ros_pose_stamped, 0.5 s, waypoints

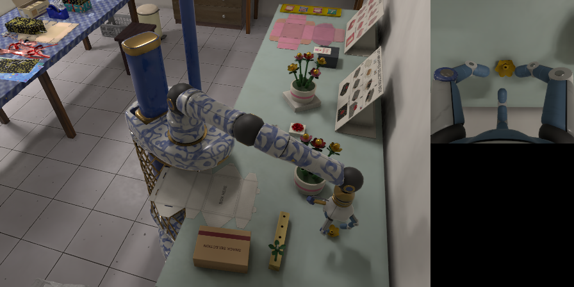R 671 135 62, -1 0 -100, -2 100 0, 48, tips 0 -32 133, 27 16 133, -28 16 132. Base. Camera 886 -538 1085, -55 45 -70, 67 74 -5
pose: {position: {x: 0.6709, y: 0.1346, z: 0.0616}, orientation: {x: 0.009, y: -1.000, z: 0.000, w: 0.003}}
gripper: {position: 0.0479}
thumb: {thumb_x: 0.0000, thumb_y: -0.0320, thumb_z: 0.1329}
index: {index_x: 0.0273, index_y: 0.0160, index_z: 0.1329}
middle: {middle_x: -0.0277, middle_y: 0.0162, middle_z: 0.1324}
base: {forward: 0.0000, left: 0.0000, turn_left: 0.000}

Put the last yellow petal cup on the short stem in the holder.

pose: {position: {x: 0.6742, y: 0.1461, z: 0.0541}, orientation: {x: 0.023, y: -1.000, z: 0.000, w: 0.001}}
gripper: {position: 0.0480}
index: {index_x: 0.0276, index_y: 0.0162, index_z: 0.1326}
middle: {middle_x: -0.0278, middle_y: 0.0163, middle_z: 0.1323}
